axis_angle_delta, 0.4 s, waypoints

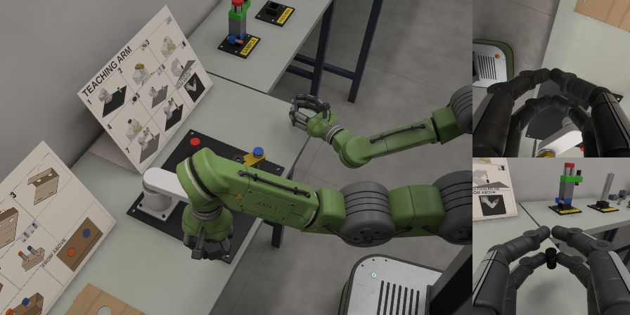R 546 -255 81, 78 -61 -11, -61 -79 9, 0, tips 18 -8 147, 18 8 147, -18 12 146, -18 -13 146. L 607 346 239, 0 1 -100, 100 10 0, 0, tips 19 5 146, 18 -8 146, -18 -5 146, -18 8 146. Base. Camera 417 774 1155, 18 -58 -80, -95 -30 0

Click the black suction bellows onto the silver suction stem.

right position: 1.0 8.4 0.3; rotation: -0.81 0.41 0.42 37.6; gripper: 0.0; thumb: 0.0 0.0 0.0; index: 0.0 0.1 0.0; middle: 0.0 -0.8 -0.3; ring: 0.0 0.7 -0.3
left position: -0.3 -7.3 0.4; rotation: -0.01 -0.01 1.00 34.3; thumb: 0.0 -0.3 -0.2; index: 0.0 0.4 -0.2; middle: 0.0 0.4 -0.1; ring: 0.0 -0.4 -0.1
base: 0.0 0.0 0.0
